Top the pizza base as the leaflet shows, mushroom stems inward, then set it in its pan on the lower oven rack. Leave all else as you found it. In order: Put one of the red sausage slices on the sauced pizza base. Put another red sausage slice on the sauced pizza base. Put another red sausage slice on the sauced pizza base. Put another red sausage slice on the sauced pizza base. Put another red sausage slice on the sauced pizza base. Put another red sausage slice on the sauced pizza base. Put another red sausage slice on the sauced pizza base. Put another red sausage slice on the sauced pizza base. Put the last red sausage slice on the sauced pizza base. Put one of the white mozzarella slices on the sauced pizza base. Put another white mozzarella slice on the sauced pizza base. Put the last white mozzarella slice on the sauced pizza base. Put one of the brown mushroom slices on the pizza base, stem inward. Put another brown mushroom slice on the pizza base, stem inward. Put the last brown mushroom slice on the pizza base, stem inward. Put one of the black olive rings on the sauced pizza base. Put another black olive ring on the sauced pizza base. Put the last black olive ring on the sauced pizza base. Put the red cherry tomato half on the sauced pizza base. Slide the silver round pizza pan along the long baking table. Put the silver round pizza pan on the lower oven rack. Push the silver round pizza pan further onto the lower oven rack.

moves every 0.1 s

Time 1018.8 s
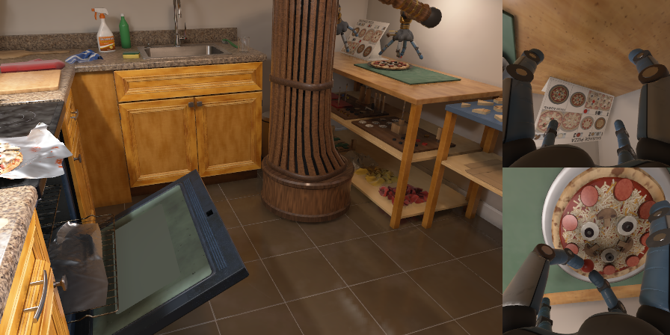C525 R752610937500600500559500580021t500480663i637500665m500520663r364500665e747539833 L670594999536581546409541499195t500610679i610500679m500390679r390500679e583602921

R472517523501503500500e487509525
R480518516501503500500
R488518508
R495515503
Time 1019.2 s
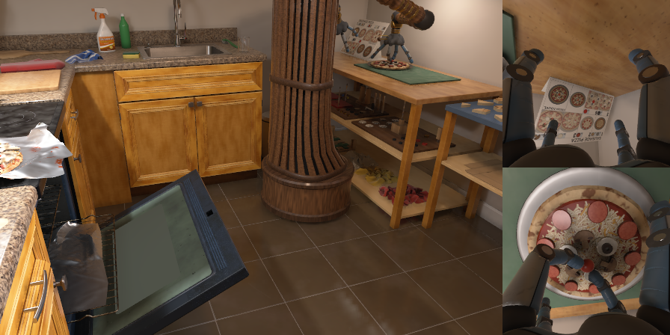C525 R743619945500600500562500578021t500480663i637500665m500520663r364500665e742543841 L670594999536581546409541499195t500610679i610500679m500390679r390500679e583602921

R497510501
R499506499500500500500m500499500
R500503499t500500501m500499500
R500501499t500499500m500501500
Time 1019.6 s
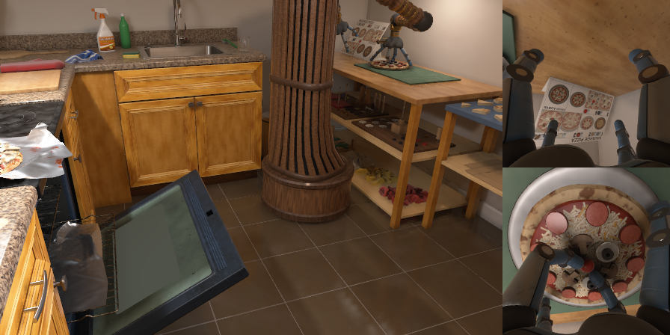C525 R742622946500600500562500578021t500480663i637500665m500520663r364500665e741545841 L670594999536581546409542499195t500610679i610500679m500390679r390500679e583602921

Rt500498500m500502500
Rt500497500m500503500
Rt500497500m500503500
Rt500497500
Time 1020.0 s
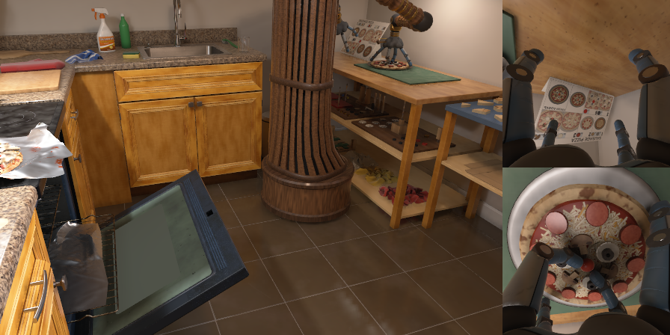C525 R743622946500600500562500578026t500478663i637500665m500523663r364500665e741545841 L670594999536581546409542499195t500610679i610500679m500390679r390500679e583602921

hold
Rt500499500
hold
L500499499t500498500i498500500m500502500r502500500
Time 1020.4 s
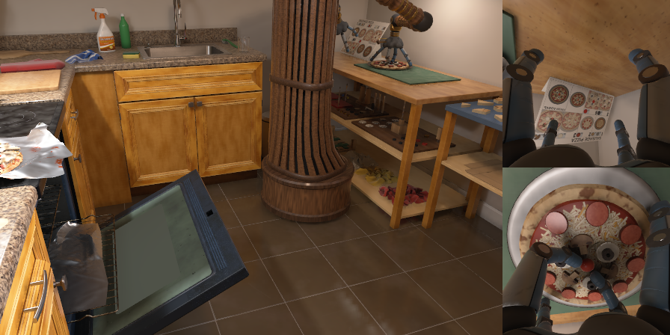C525 R743622946500600500562500578028t500476663i637500665m500524663r364500665e741545841 L670594999536581546409542499195t500610679i610500679m500390679r390500679e583602921

R499493499 L508497494498501501500t500493500i493500500m500507500r507500500
R499485499 L519495487495503502500t500488500i488500500m500512500r512500500
R501478498i504500497r496500497e506489500 L529493482491505503500t500489500i489500500m500511500r511500500
R503474496i506500495r493500495 L535494479487507504500t500492500i489500500m500511500r511500500
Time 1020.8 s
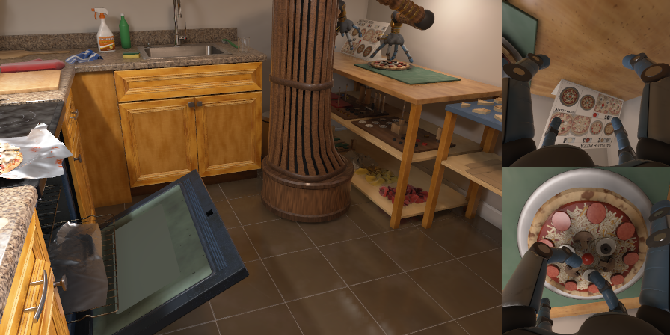C525 R743615945500600500562500578028t500476663i639500664m500524663r362500664e743543841 L680593999535586536408538500173t500597679i597500679m500403679r403500679e588600927

R507471491502497502500i507500494r493500494 L539495477484509504500t500495500i496500500m500504500r504500500
R511471485505492505500i505500495r495500495 L540496476481511504500t500495500i496500500m500504500r504500500
R517474481508488507500i504500497r496500497 L541498475479512503500t500503500i497500500m500503500r503500500
R519479479510486507500e510499465 L541501475479513502500t500497501i485500501m500515501r515500501e530474530
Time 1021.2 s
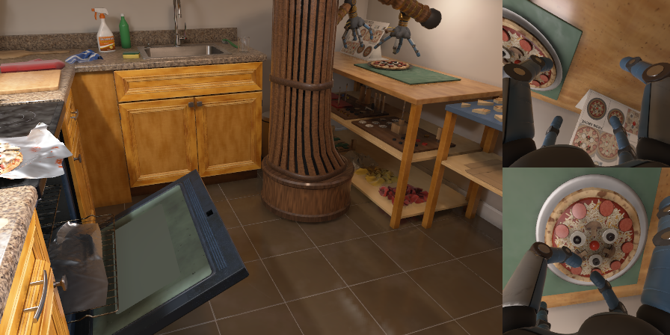C525 R749604939492599509551496586028t500476663i646500658m500524663r355500658e747540830 L698593989533594505406533505165t500594679i591500679m500409679r409500679e601590941

R519484478511484507500e507502463 L540504476479513502500t500499500i498500500m500502500r502500500e528474526
R519488478512483507500e503507465 L539506478479512501500t500495500i496500500m500504500r504500500
R518492479512484507500e500510468 L538508478481510499500t500498499i506500499m500494499r495500499
R516495482512486506500e498511473 L536510478484509498500i504500499m500496499
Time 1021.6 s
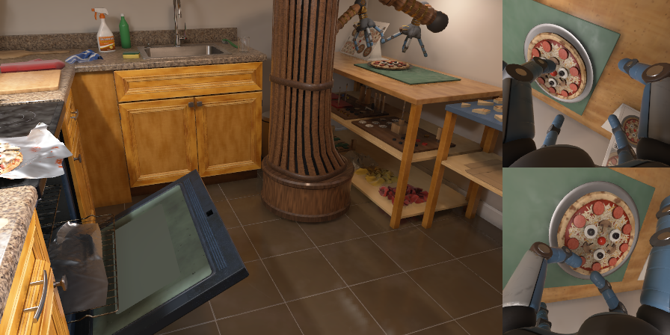C525 R757599930479595524529483594028t500476663i646500658m500524663r354500658e749543813 L715596977528592472406532511157t500589679i587500679m500413679r413500679e614580949

R513497484512487505500e496511478 L530510481487507498500
R511500486511488504500 L523508486491504499500r498500500
R508502490510490503500 L517506489494503499500
R505505493510491503500 L513506491496502498500
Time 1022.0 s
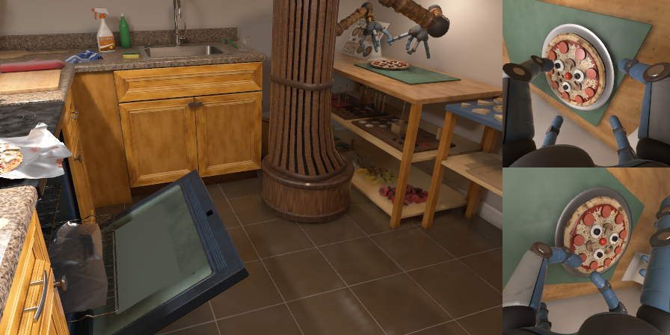C525 R761600925468588535514468594028t500476663i646500658m500524663r354500658e747548804 L725600970526587459407534514159t500589679i590500679m500410679r410500679e621575950

R502504496507494502500 L507503496
hold
R498499500
hold
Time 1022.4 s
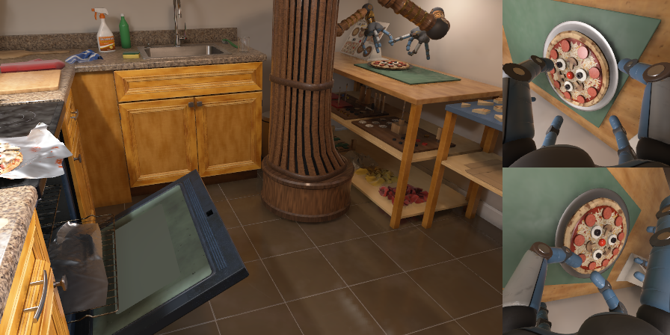C525 R761600924466586537511464593028t500476663i646500658m500524663r354500658e745550802 L726600970527587458407535514159t500589679i590500679m500410679r410500679e622575950

L499499500500500500500
hold
hold
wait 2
Rt500498502i499500501m500502502
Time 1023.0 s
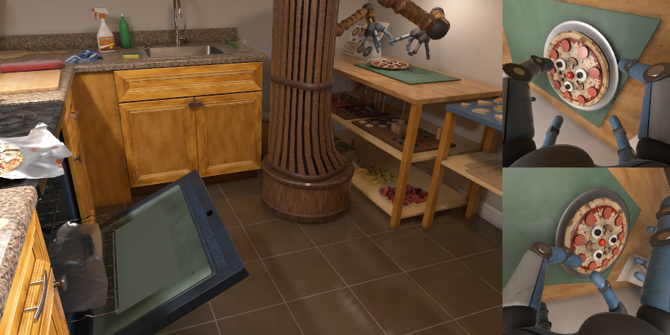C525 R762600924466586537511464593028t500476663i646500658m500524663r354500658e745550802 L727600970527587458407535514159t500589679i590500679m500410679r410500679e622575950

Rt500483511i492500506m500517511r508500506
Rt500460518i480500514m500547520r520500514
Rt500440517i471500518m500568516r530500518
Rt500440506i473500514m500563504r527500514
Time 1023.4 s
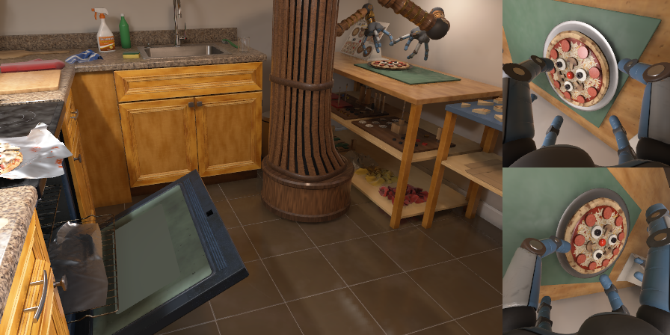C525 R761600924466586537511464593112t500436682i628500671m500567683r373500671e745550802 L727600970527587458407535514159t500589679i590500679m500410679r410500679e622575950

Rt500459498m500540496
Rt500476495m500521495r508500503
hold
hold
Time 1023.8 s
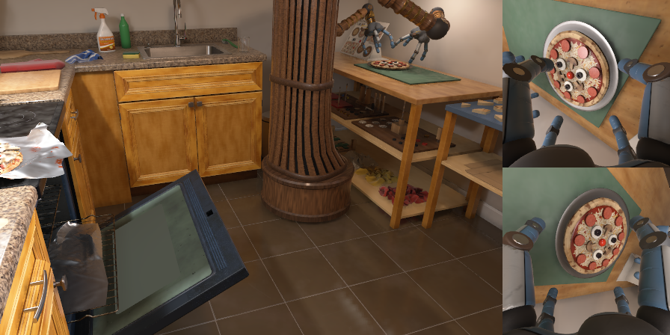C525 R761600924466586537511464593196t500391679i610500679m500609679r390500678e745550802 L727600970527587458407535514159t500589679i590500679m500410679r410500679e622575950

hold
R498506501t500507500i495500500m500496500r505500500 L499506500
R497513502t500513500i490500500m500490500r511500500 L499514499
R497516502t500512500i488500500m500488500r513500500 L499517499
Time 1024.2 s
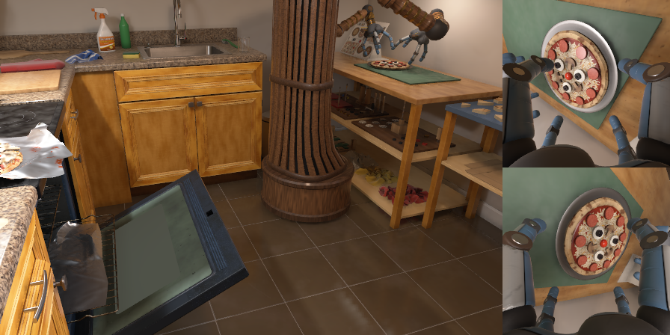C525 R761604925466586537511464593187t500398679i605500679m500604679r396500679e745552802 L727604970527587458407535514159t500589679i590500679m500410679r410500679e622576949

R498515501t500508500i488500500m500489500r512500500 L500515499
R497516501t500505500i489500500m500490500r505500500e498503505 L500515499
R497515502t500504500i495500500m500495500r505500500 L499515499
R497511502t500503500i499500500m499500500r501500500 L499512498
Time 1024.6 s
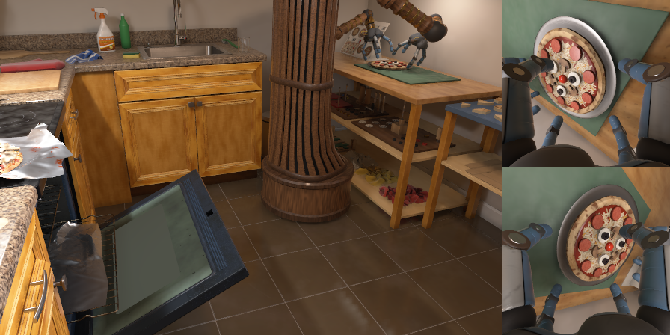C525 R761611926466586537511464593165t500407679i591500679m500592679r406500679e743554803 L727611969527587458407535514159t500589679i590500679m500410679r410500679e621577948

R497508503t500498501i494500501m500494501r508500501 L501508497
R496507503t500498500i498500500m500498500r503500500 L502506497
R495506503t500501500i501500500m500501500r501500500 L501506497
R495504502t500505500i496500500m500497500r504500500 L501504495
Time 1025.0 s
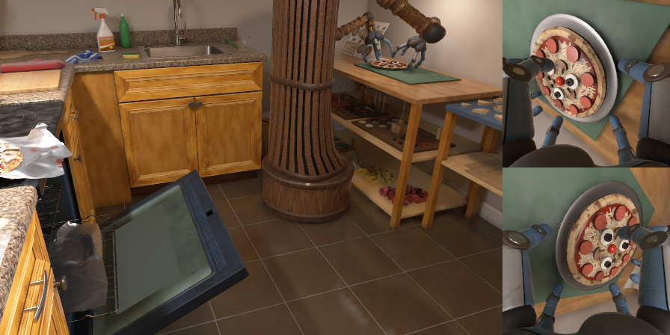C525 R760615927466586537511464593163t500407679i589500679m500590679r411500679e742556804 L728615968527587458407535514159t500589679i590500679m500410679r410500679e621578947

R495501502t500502500i501500500m500500499r499500500 L502501493
R495500502t500502500i497500500m500497500r503500500 L502500493
R495500502i502500500m500502500r498500500 L502500493
R497499496m500501500 L501500489
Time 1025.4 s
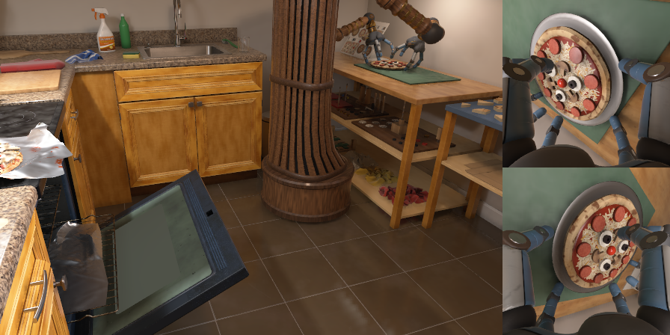C525 R758615928466586537511464593159t500410679i588500679m500589679r412500679e742556805 L729615965527587458407535514161t500590679i590500679m500410679r409501679e621578946

R498499488500499500500r498500500 L499500484
R499499481 L498500477499499500500
R499499477500498500500 L498500472499498500500r507499501
R500499474500497500500 L497500468r509499501
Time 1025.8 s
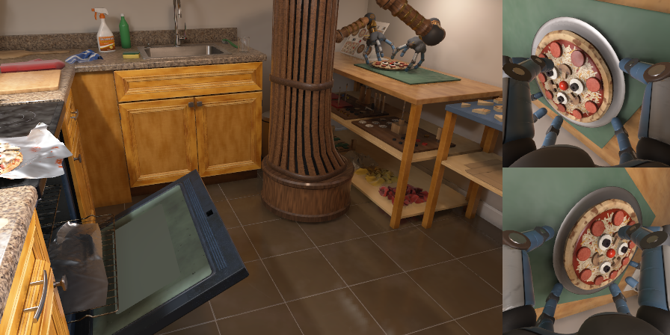C525 R758615921466586537509464593159t500411679i589500679m500589679r410500679e740558799 L729615957528587460407535512161t500591679i590500679m500410679r403501678e619582941

R500499472500497500500e499500482 L496501466499498499500t500498500r511499501
R500499471499497500500e499499481 L496501465498498500500r512499502
R499499471499497500500r501501500e498500483 L496500465498498500500r512499502
R499499472500497501500e497501484 L496500466499497500500r513499502
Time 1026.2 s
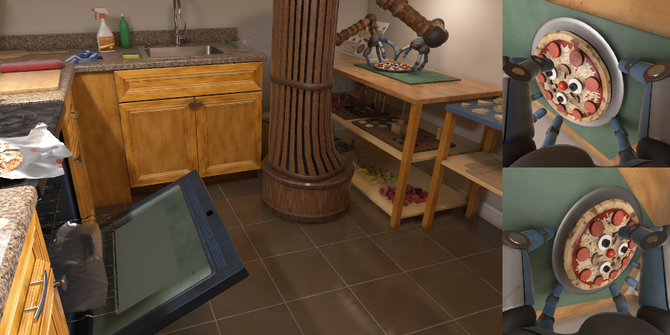C525 R758615908465587535505464593159t500411679i589500679m500589679r409500679e738559788 L728615943530587461407535508159t500589679i590500679m500410679r406500678e615588933

R500499472500496501500r502501500 L496500465499497500500t500501500r513498502
R500500472499496501500 L496500464498498500500
R499499473499496500500 L496499464498498500500r512498502
R499499473500495500500r504500501 L495500464499497499500r512498502
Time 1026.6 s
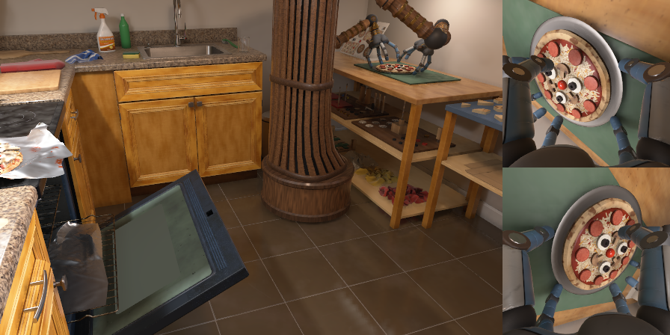C525 R758615895463587533500464593159t500411679i589500679m500589679r408500678e736560779 L726615929531587462406535502160t500590679i590500679m500410679r408501678e611593926

R500499473500495501500 L495500464499497499500
R500499472499495501500r505501501 L496500464499498500500r512498502
R500500473499495500500e499495485 L496500464499497500500
R499500473500495500500r505502501 L496499464499497499500
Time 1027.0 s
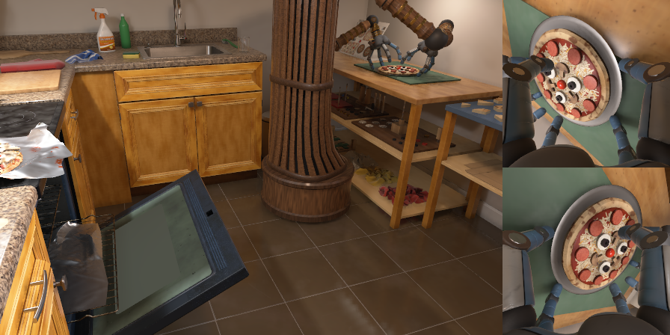C525 R759615883461587531494464593159t500411679i589500679m500589679r408499679e733560771 L724615915534587465406535496160t500590679i590500679m500410679r410501679e607597919

R499499473500495501500r506502501 L496500463499497499500r511497501
R499499473499496501500 L496500463498497500500
R499499473499495501500 L496500464498497500500
R499500473500495501500r507502501 L496499464499498499500
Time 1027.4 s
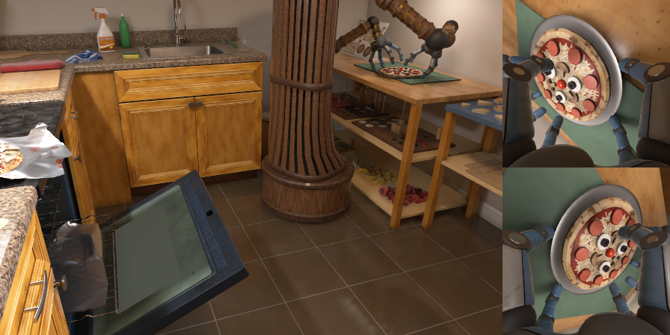C525 R759615870459587528488464593159t500411679i589500679m500589679r408499679e730559764 L723615900536587467407535490160t500590679i590500679m500410679r411501679e604599912

R499500473500495501500 L496500463499498499500r511497501
R499499473499495500500r507502501e498494487 L496500463499497499500r511496501
R499499474499495500500e498493487 L496499463499497499500
R499499473500495501500r508502501e496495488 L496500463499498499500
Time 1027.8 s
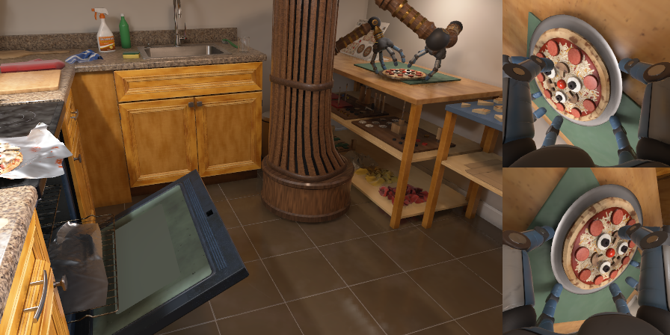C525 R760615858458587525482465592159t500411679i589500679m500589679r409499679e727558756 L721615885538587470408535484160t500590679i590500679m500410679r410500679e601601907

R499499473500495501500e495496488 L497499464499498499500
R499499473500496501500e496496488 L497499464498498499500
R498499473499496501500 L497500464498498499500
R498499473499495501500r508503501 L497500464499498499500
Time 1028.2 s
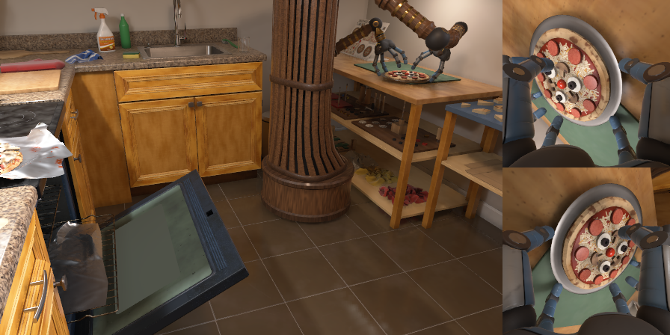C525 R760615845456587523478465591159t500411679i589500679m500589679r409499679e724556749 L720615871540587471409535479160t500590679i590500679m500410679r410500679e600602903

R498499473500496501500 L496499464499498499500
R498500473500496501500 L497499466499498499500
R498500473500496500500 L497500467499499499500r508498500
R498499476500497500500r506502501e499486486 L498500470t500499500
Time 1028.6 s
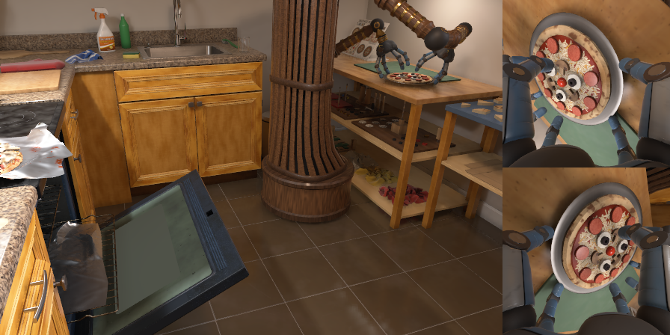C525 R760615833455587521473464589160t500410679i589500679m500589679r411501679e719555743 L719615857542587474410535475161t500591678i590500679m500410679r412498679e600602899

R498499480499498501500e504478485 L498500474499500500500t500499501r508499501
R499499485499498501500e504484490 L499500480
R498499488 L498501483498500499500r507500501
R498499491 L498500487t500498500
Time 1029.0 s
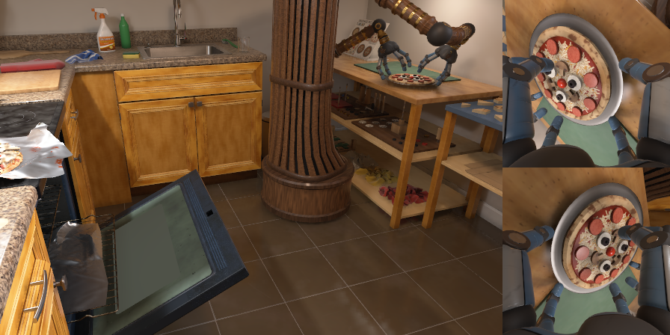C525 R759615826454587520471465589160t500410679i589500679m500589679r411500679e719549737 L718615848542587474410535474161t500591679i590500679m500410679r410497678e602601898

R498499493r506502501 L498500489498500499500r509502502
R500500495500501501500 L497502493498498499500
R502502496501504501500 L496503497498496498500r509503502
R503503496501507502500r505500501 L494504499498494498500
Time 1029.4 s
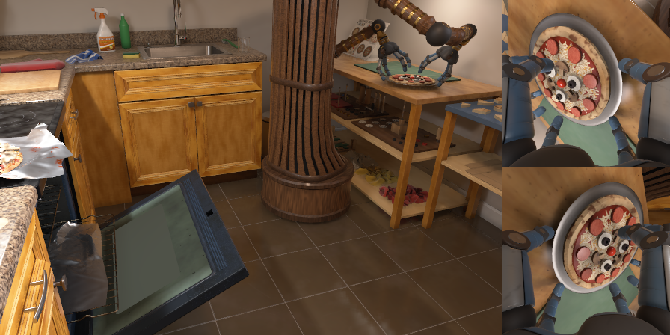C525 R760616823454586522474464590160t500410679i589500679m500589679r413502679e717550735 L717616846543587475412536470160t500590679i590500679m500410679r410498679e600602897

R503504495501508502500 L492505499498492498500
R503503496500507501500r501499500 L493505500498492498500r507502501
R503502497500506501500r496498500 L494503501499494498500t500501500r504501500
Rr495498499 Lr501501500
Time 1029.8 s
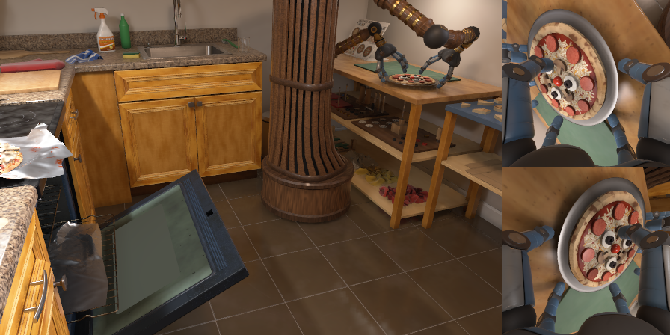C525 R762618821455585527485463592159t500411679i589500679m500589679r415501680e715552734 L715617846548585479416537460159t500589679i590500679m500410679r418501680e594604895

Lr494500499
Rt500499499 Lr493499499
L499500500r494499499
Rr498500500
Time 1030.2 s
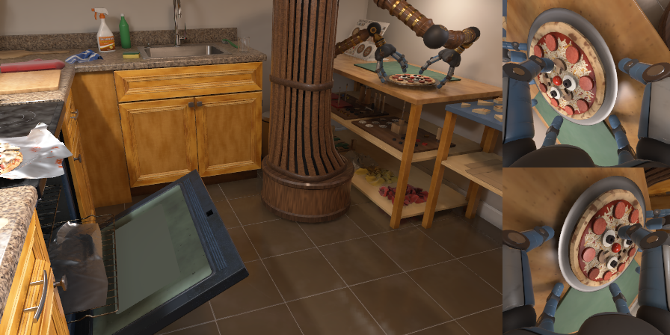C525 R762618821455585527486463592160t500410679i589500679m500589679r412500679e715552734 L715618846548585479416537460160t500590679i590500679m500410679r412500679e594604895

R496500501 L500500499
R493499503r497500500 L501500498r499500500
R491499504 L502500498
R491500503 L502499498
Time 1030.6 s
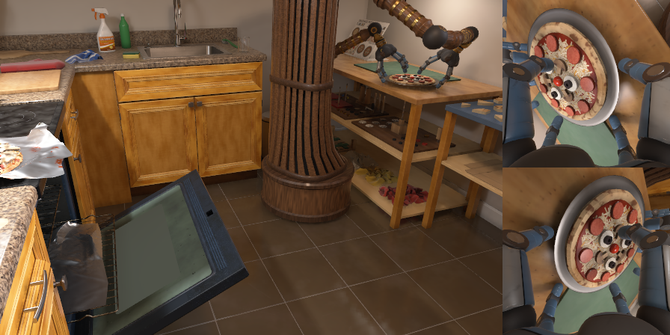C525 R760618822455585528486463592160t500410678i589500679m500589679r410500679e713553734 L716618845548585479416537460160t500590679i590500679m500410679r411500679e595604895

R493500503501500501500 L503499498499499499500
R493499503501500502500 L503499497499499498500
R493499503 L503499497499500497500
R494499503501500502500t500501501r500500499 L504498498
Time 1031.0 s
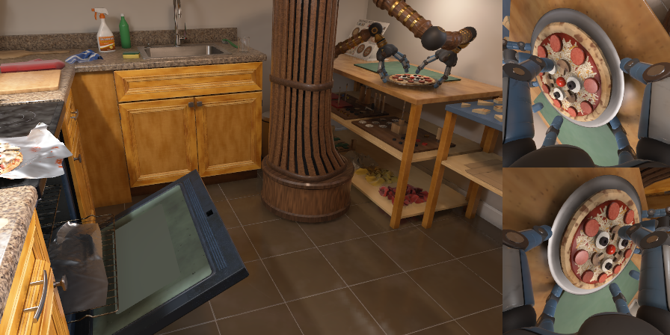C525 R758618823454584528486462591161t500409678i589500679m500589679r409500679e712554734 L717617844550584478417538459161t500591679i590500679m500410679r411500679e595603895

R494498503501500503500r501500499e502499501 L504498498499500498500t500499500
R493498503501500503500 L505498497499500497500r500499500
R492499503t500505501 L505498496t500496500r501499500
R491499504502501502500t500507501r504501501 L505498497499499497500t500494501
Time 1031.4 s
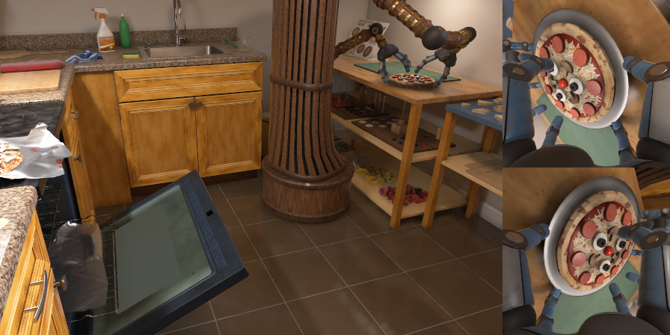C525 R756617824452583528486461591164t500406678i589500679m500589679r406499677e713553734 L719617843550584478417539459164t500594678i590500679m500410679r406501678e596603895

Rt500508502r506501502 L504499498t500493501r505498501
Rt500508501r508501502 L502499499498500498500t500493501r507497501
Rt500506501i497500500m500496500r510501502 L502499499t500493501r508497501
Rt500508501i492500501m500491501r515501503 Lt500492501r510497502
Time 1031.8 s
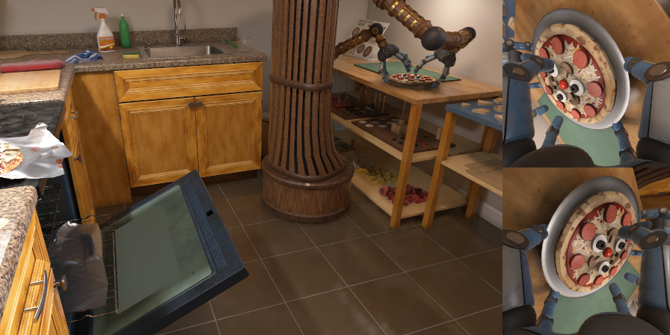C525 R755617824452583529487460591162t500407679i589500679m500589679r405499677e712554734 L720617843551583478418540459163t500592678i590500679m500410679r405501677e596603895

R495498502t500511501i488500501m500487501r519501503 L502498499t500497501i497500500m500504500r506498502
R495493502501501502500i490500500 L502492500499501498500t500499501i494500500m500506500r505499502
R495486502t500510501i492500500m500492500r516502501 L501486501m500506500r504500501
R492480505500502501500t500509501 L499479505499502499500i494500500m500506500r503499501
